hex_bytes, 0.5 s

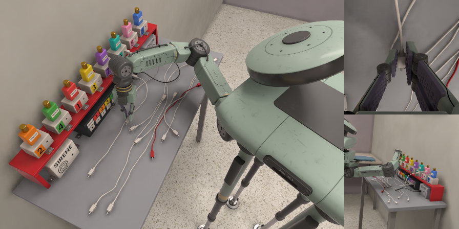R -191 847 630, -2 99 -15, 99 0 -11, 13. Base. Camera 894, 0 80 60, 100 0 0

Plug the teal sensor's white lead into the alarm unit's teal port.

8798236FD8B07F3C67FF4800800800
